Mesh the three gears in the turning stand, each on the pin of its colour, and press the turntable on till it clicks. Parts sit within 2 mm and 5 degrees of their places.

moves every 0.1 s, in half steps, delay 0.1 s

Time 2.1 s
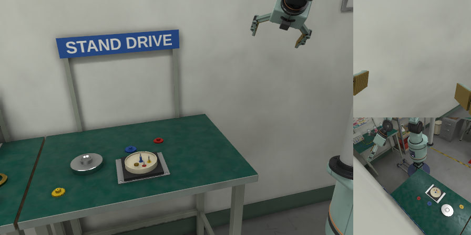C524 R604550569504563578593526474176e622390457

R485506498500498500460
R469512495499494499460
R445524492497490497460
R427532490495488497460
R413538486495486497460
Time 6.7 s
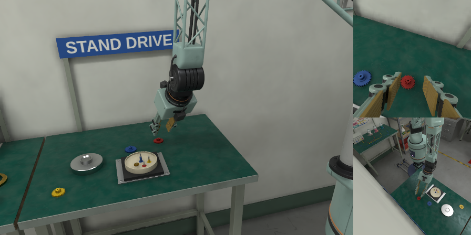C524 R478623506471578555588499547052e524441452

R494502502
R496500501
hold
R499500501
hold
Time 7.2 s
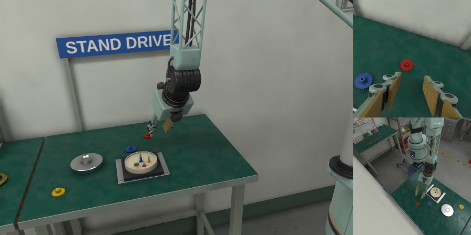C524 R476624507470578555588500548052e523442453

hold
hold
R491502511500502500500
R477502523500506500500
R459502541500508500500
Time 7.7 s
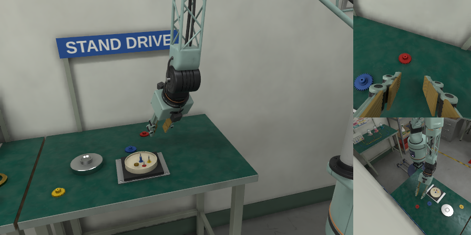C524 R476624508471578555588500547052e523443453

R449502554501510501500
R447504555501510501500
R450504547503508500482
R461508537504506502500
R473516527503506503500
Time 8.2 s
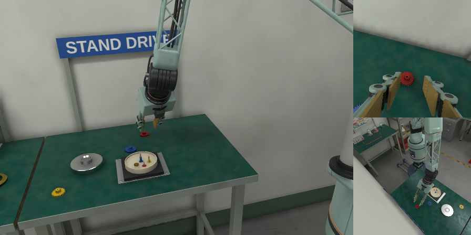C524 R463625520476578558592499539050e520448458

R488522513
R496524504
R500524500
R500520500
R500510500
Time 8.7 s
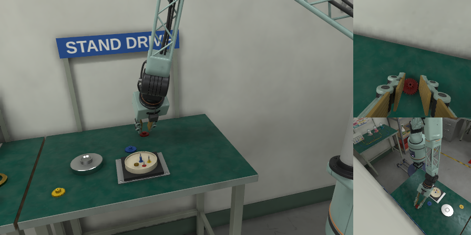C524 R459631524477577559593500536034e516455460

hold
hold
R500500500500500500466
hold
hold
hold
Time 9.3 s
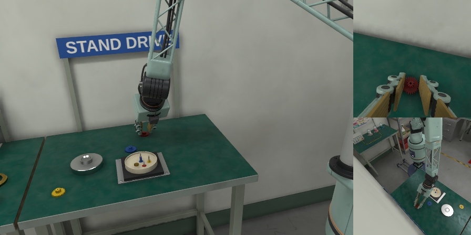C524 R459633524477577559593500536030e515456461

hold
hold
R500498500
R502486496
R502472487500498500500
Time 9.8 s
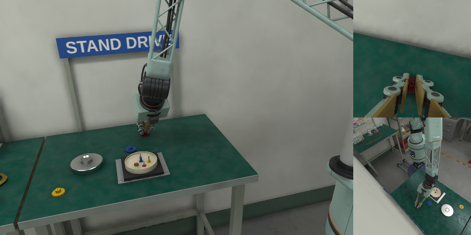C524 R459632524477577559593500536015e515456460

R505464463500494500500
R507464438499490499500
R508462421500488500500
R508462413500488500500
R510466408499486499500
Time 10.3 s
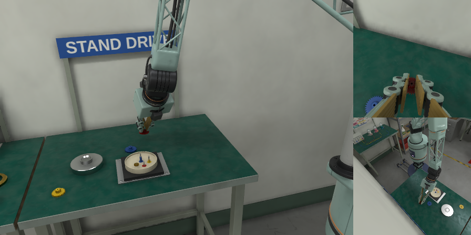C524 R461622510471577557590501544015e520446452

R510472406500486497500
R510478406499486499500
R510484403499486499500
R510490403499486499500
R509496401499484499500
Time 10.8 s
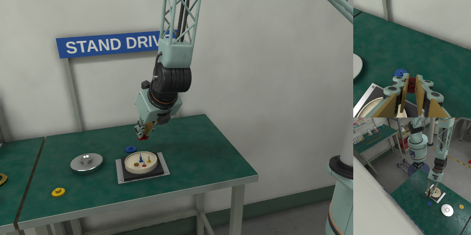C524 R464615483464576553583500556015e523437435

R508500407499484499500
R509500414497486500500
R507504430497490500500
R506508444499492499500
R502516460497492497500
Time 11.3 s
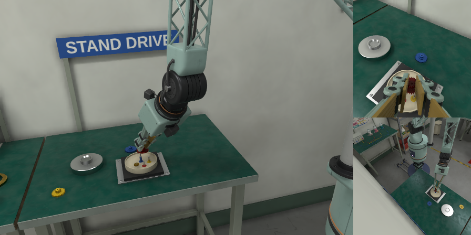C524 R466615461458576549576500566015e524434419

R501520477
R499520490
R499514496
R500508500
R500504500
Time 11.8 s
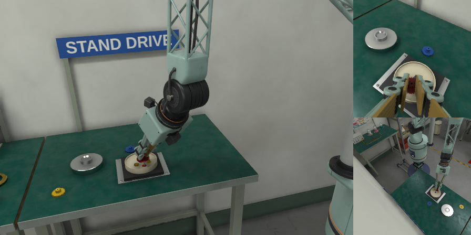C524 R466620456457577547574500568015e521438416

hold
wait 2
R503500497
R506502495501502501500
R504502496
R501504499
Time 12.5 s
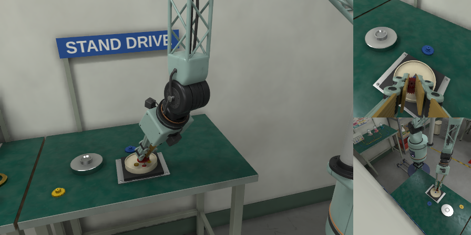C524 R467620455457577547574500567015e520438415

R500506500
R500508500
R499510501
R500510500
R500510500
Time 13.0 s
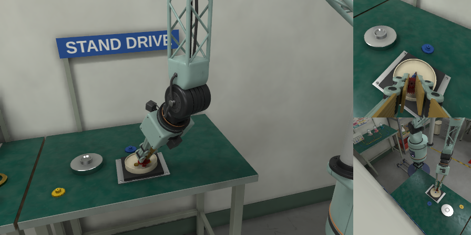C524 R467622455457577548574500567015e519440415

R500510500
R500510500
R500510500
R500508500
R500506500
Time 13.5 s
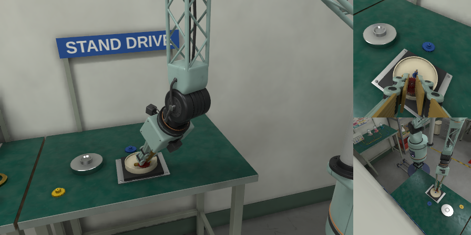C524 R467625455457577548574500567015e516443415

hold
hold
R500502500499500499510
R500502500499500499505
hold
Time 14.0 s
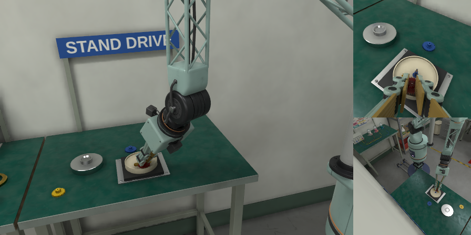C524 R467625455457577548574500567017e516443415

hold
hold
hold
R500492500
R500476500
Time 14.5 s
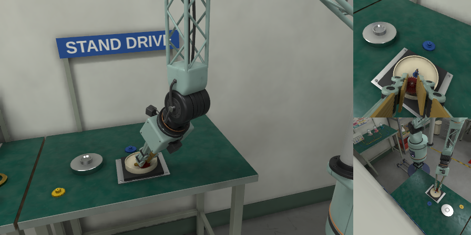C524 R467625455458577547574500567020e516443415

R493460498
R479454492500498500500
R452462482500494500500
R425482470500490500500
R406500463501488501531
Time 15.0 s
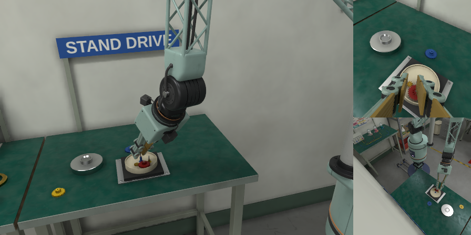C524 R462616453456577546573500569020e523435414

R400508460501488501500
R399512459500486503500
R400516460501486504500
R402518459500486506500
R402518459498484504500
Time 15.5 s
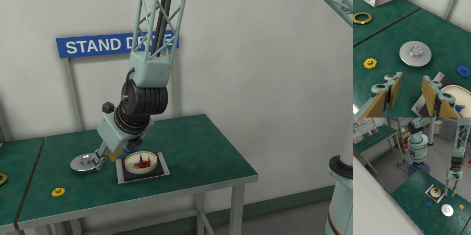C524 R435618443452577543565499576051e517442408

R405518462500486503500
R409518463501486504500
R421516468500486506500
R436510476498488504500
R454508482498492504500
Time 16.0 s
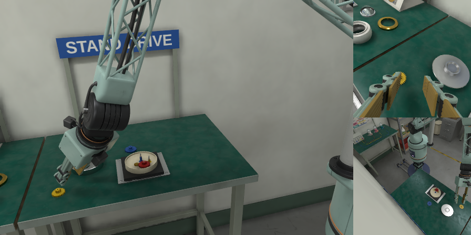C524 R409623432447576537556499583051e508455404

R472506487
R486502494500496503500
R492500497
hold
hold
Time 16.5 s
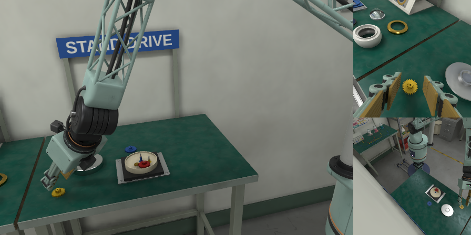C524 R403624430445576535553499585051e506457404

hold
R493512504499500501482
R485522508500502500500
R487530509500502500500
R491528505
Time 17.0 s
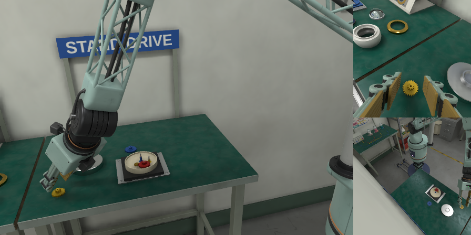C524 R401627430445576535554500584051e505459404

R496522504
R497518500
hold
R500502500
hold
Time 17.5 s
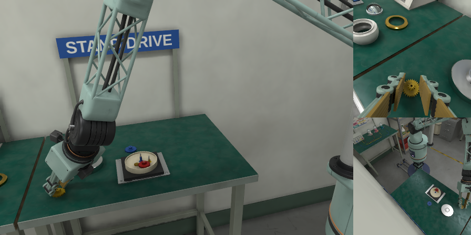C524 R400632431445575535554500584033e502464404

R500500500500500500466
hold
hold
hold
hold
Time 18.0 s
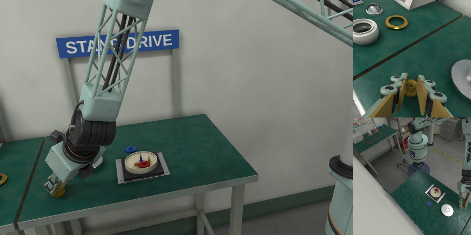C524 R400632431445575535554500584017e502464404

hold
R500498500
R504486502
R512472505
R537464515
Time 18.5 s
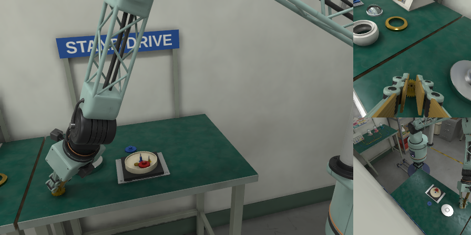C524 R401630431444575535554500584015e502463405

R562466528500502500500
R579464537500502500500
R587466541
R590468541500504497500
R590472541
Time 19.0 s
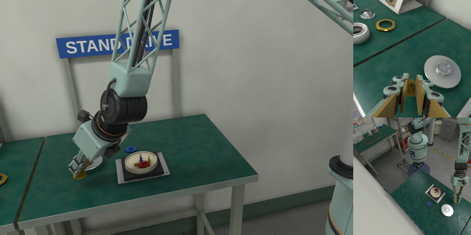C524 R420620439443575535554502584015e511449410

R589478544502504496500
R594484542
R594488542
R594494542
R591500542500504497500
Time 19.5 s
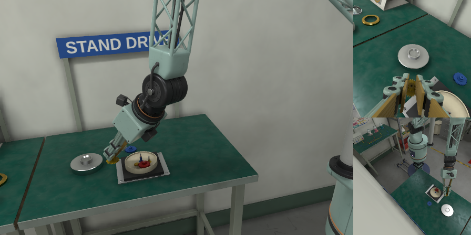C524 R445615450444575535555501584015e521438418

R588502542
R581502537503504497500
R569502532
R551508524
R536514519
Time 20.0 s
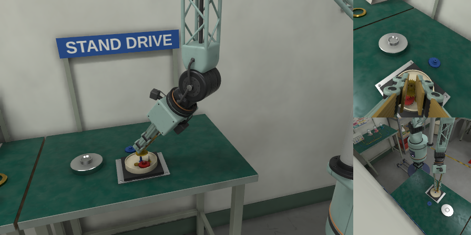C524 R466615460445575537556501583015e525434427

R519516510
R508514503
R501508501500502500500
R500504500
R500502500
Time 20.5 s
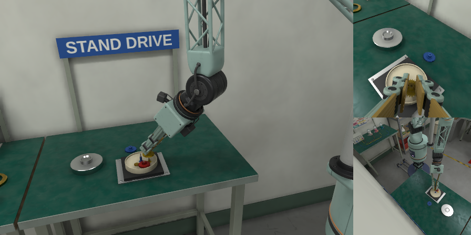C524 R470618462446575537557500582015e523436429

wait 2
R501502501
R501504501
R499506501
R500508500500502500500
R500510500
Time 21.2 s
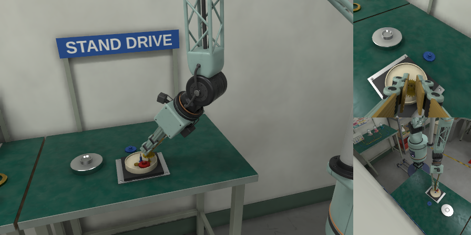C524 R470619462446575537557500582015e522437430

R500510500
R500510500
R500510500
R500510500
R500510500
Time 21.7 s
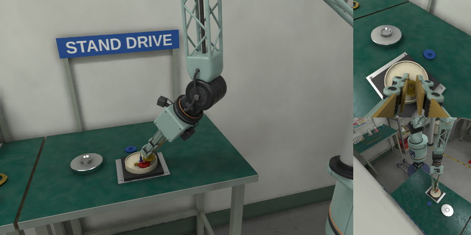C524 R470622462446575538558500582015e520440430

R500506500
R500504500
R500502500
R500502500
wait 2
R500502500499500499510
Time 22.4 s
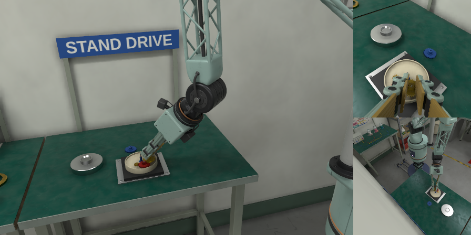C524 R470623462446575538557500582015e518441430

R500502500499500499506
R500502500500500500500
hold
hold
hold
R500492500
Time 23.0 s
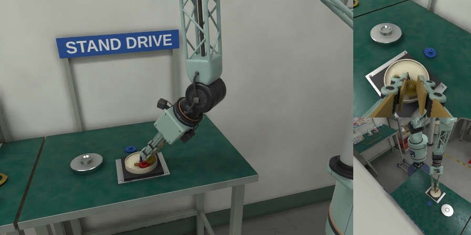C524 R470623462446575538557500582022e519441430

R500474500
R492464512
R478466536499502499500
R461480561499504499500
R450498576499504499500
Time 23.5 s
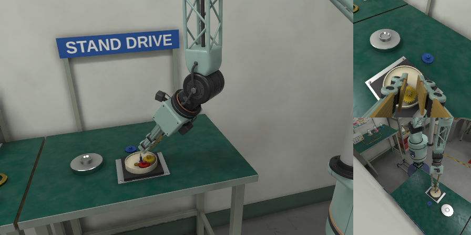C524 R468617466447576538558500581022e524436432

R445514583499506499534
R448524581499506499500
R456526568500504500500
R464526553
R477518537501502501500
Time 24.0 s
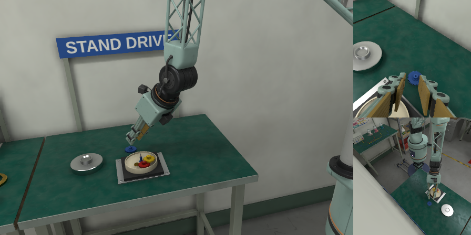C524 R455621486450578539562500579037e523440446

R488512519
R495506510
R497504505
hold
hold
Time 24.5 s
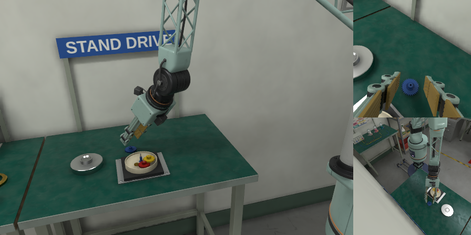C524 R451624492450577540562500578056e521444450

R500500500
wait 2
R493512504500502500475
R487522509
R487530509
R494528505
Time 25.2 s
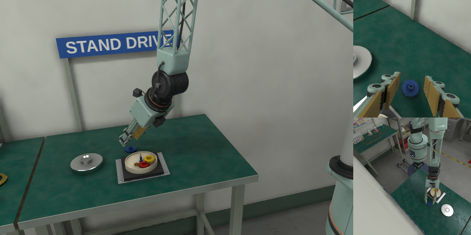C524 R449627494451577540563500577050e518448451

R496524501
R499518501
hold
hold
R500500500
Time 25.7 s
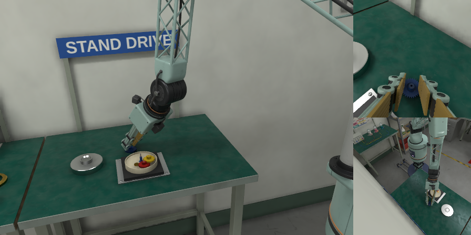C524 R448632494451577540563500577031e515452452

R500500500500498500469
hold
hold
hold
hold
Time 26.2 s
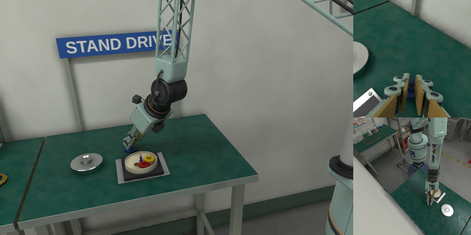C524 R448632494450577540563500578013e516452453

hold
R500498500
R500484497
R505468490
R515452468499502499500
R526444448
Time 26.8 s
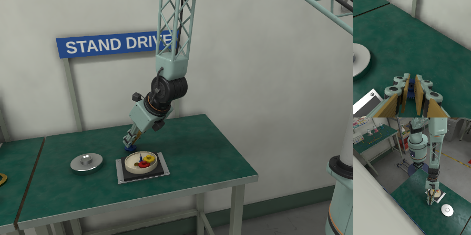C524 R449627492450577540563500578012e519446449

R534444430
R539454420
R539468417
R536480423500502500500
R529492437
